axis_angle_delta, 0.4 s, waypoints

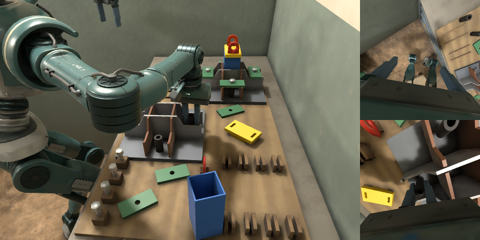R 330 -438 76, 1 -1 -100, -51 86 -1, 22. L 404 102 266, 0 0 -100, 0 -100 0, 110. Base. Camera -110 -890 549, 52 61 -60, 73 -68 -5

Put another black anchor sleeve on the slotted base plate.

right position: 0.0 0.0 -0.7; rotation: -0.15 0.90 0.42 0.6; gripper: 0.0
left position: 0.0 0.0 0.0
base: 0.0 0.0 0.0
